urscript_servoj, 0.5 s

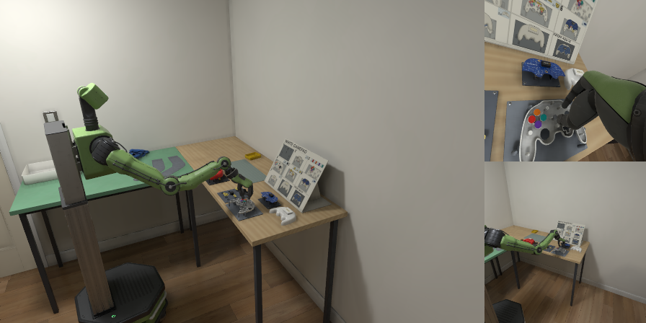R joints 47 26 62 -79 30, 664 -451 69, 0 0 -100, 72 -70 0, 6, tips 15 32 124, 16 62 126, 7 44 74, -10 40 66. Torso joints 657. Base. Camera -112 -1739 892, 47 80 -38, 85 -52 -4
servoj([0.8172, 0.4556, 1.0860, -1.3753, 0.5169])
rq_move(238)
set_thumb([0.015, 0.032, 0.124])
set_index([0.016, 0.062, 0.126])
set_middle([0.007, 0.044, 0.074])
set_ring([-0.010, 0.040, 0.066])
set_torso([0.657])
set_base([0.000, 0.000, 0.0000])

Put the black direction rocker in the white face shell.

servoj([0.8238, 0.4568, 1.0883, -1.3857, 0.5135])
rq_move(207)
set_thumb([0.014, 0.021, 0.126])
set_index([0.014, 0.075, 0.128])
set_middle([0.006, 0.044, 0.074])
set_ring([-0.010, 0.040, 0.065])
set_base([0.000, 0.000, -0.0001])
